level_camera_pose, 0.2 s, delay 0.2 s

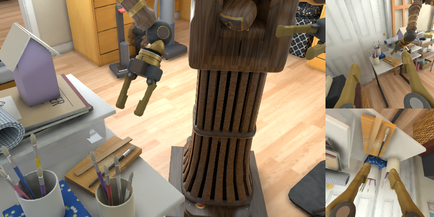R -85 481 685, -37 74 -57, 84 0 -54, 45. L 319 305 707, -94 7 -33, -33 -8 94, 100. Camera 1348, 0 58 81, 100 0 0
R479620421463574443584500446045 L580576427406507467467492594100

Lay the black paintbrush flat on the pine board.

done
